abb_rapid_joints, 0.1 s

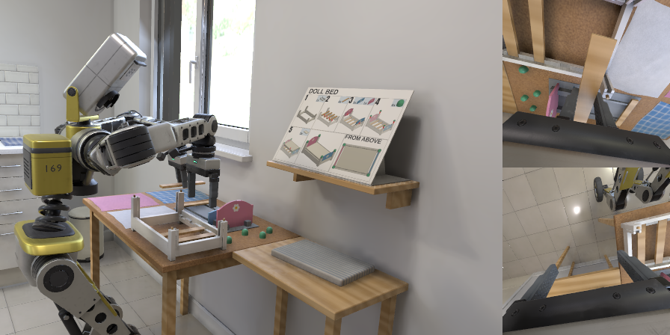R joints 46 107 -29 131 -69 95 -149, 261 -377 247, 0 0 -100, 0 100 0, 110. L joints 99 27 -94 107 -92 86 -99, 427 59 183, 18 0 -98, 0 100 0, 29. Torso joints 362. Base. Camera -316 -1362 547, 60 78 -18, 80 -60 6
T_ROB_R: MoveAbsJ [45.6,107.0,-29.2,130.9,-69.5,95.3,-148.6], vmax, fine, tool0;
T_ROB_R: g_MoveTo 110.0;
T_ROB_L: MoveAbsJ [99.4,26.8,-94.4,107.3,-92.1,85.7,-99.3], vmax, fine, tool0;
T_ROB_L: g_MoveTo 28.8;
Set_torso [362.3];
Set_base [0.0,0.0,0.0];

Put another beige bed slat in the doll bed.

T_ROB_L: MoveAbsJ [99.3,21.5,-93.8,111.6,-92.0,86.4,-89.8], vmax, fine, tool0;
T_ROB_L: g_MoveTo 19.8;
Set_base [0.2,0.0,0.0];
